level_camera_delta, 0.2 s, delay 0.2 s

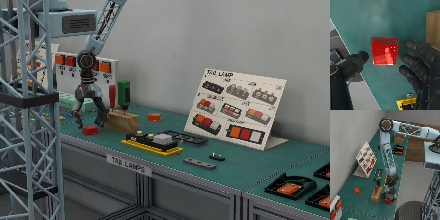R -333 621 2324, 2 100 1, 88 -2 48, 64, tips 0 -45 176, 30 43 178, 0 43 178, -30 43 178. Camera 669, 0 24 97, 100 0 0

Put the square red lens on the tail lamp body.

R500518500500498500488t500506500i500493500m500494500r500493500
